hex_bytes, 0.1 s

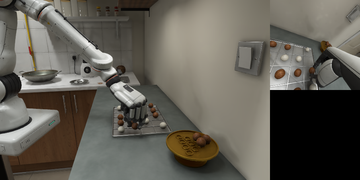R -8 355 668, 1 100 0, 90 -1 -43, 11, tips 21 44 176, 22 89 178, 9 62 96, -14 57 86, -30 57 77. Base. Camera 397, 0 29 96, 100 2 0

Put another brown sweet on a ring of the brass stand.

7CB8BA7927F5810868FFF8008008008067EF8018008008008008008007FC8097EF800800800
